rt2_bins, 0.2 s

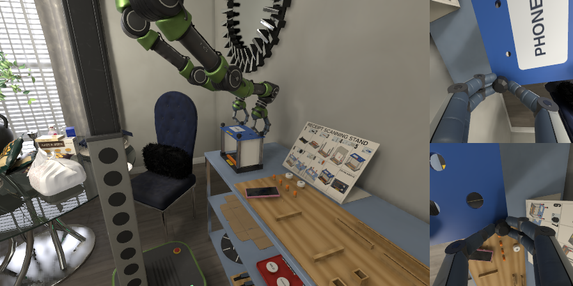R 654 -25 229, 16 -3 -99, 97 -19 16, 16, tips 0 -17 144, 12 16 146, -12 16 146. L 690 224 229, 17 -9 -98, -87 45 -19, 16, tips 0 17 144, 12 -16 146, -12 -16 146. Base. Camera -84 -915 582, 42 84 -34, 89 -45 -2

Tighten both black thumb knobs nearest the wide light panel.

0 128 129 128 126 128 90 254 128 128 128 128 128 128 128 128 128 128 128 128 129 127 91 253 128 128 128 128 128 128 128 128 128 128 128 128
